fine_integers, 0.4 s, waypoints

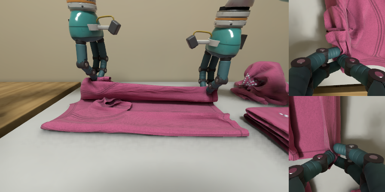R 519 -183 64, 17 0 -99, 99 -1 17, 0, tips 0 -10 144, 12 3 146, -12 1 146. L 532 137 96, 12 1 -99, -96 26 -11, 0, tips 0 9 145, 12 -3 147, -12 0 145. Base. Head 0 23. Camera 192 0 172, 92 0 -39, 0 -100 0
51854,-18275,6404,21419,21265,1845,0,0,-1047,14441,1152,291,14591,-1151,101,14624,53229,13669,9581,-18519,24119,-997,0,0,864,14493,1152,-310,14674,-1151,-21,14510,0,0,0,-15,3984

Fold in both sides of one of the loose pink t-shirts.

50668,-18402,5680,21279,21131,2029,43,0,1661,12813,1151,-1819,13350,-1151,-2186,13220,51092,13729,8484,-16146,25494,-1014,28,0,-2000,12668,1152,2019,13256,-1152,1886,13365,2,1,0,-14,3989
